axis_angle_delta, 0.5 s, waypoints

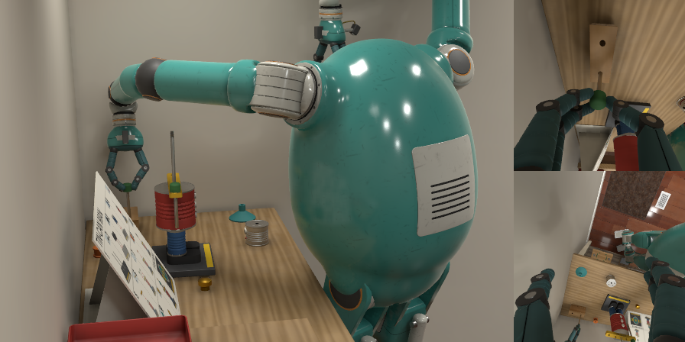R 308 -182 380, 0 -1 -100, -99 17 0, 126, tips 0 -75 146, 12 74 147, -12 74 147. L 550 287 135, -29 17 -94, -49 -87 -1, 13, tips 0 15 145, 12 -16 146, -12 -13 146. Base. Camera -1256 1324 745, 75 -60 -27, -63 -78 -2

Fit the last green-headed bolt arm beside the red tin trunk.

right position: 0.0 0.0 0.0
left position: -2.1 -0.1 8.5; rotation: -0.16 0.32 0.93 1.8; gripper: 0.0; thumb: 0.0 -2.3 -1.2; index: 0.0 1.7 -0.7; middle: 0.0 1.8 -0.8
base: 0.0 0.0 0.0
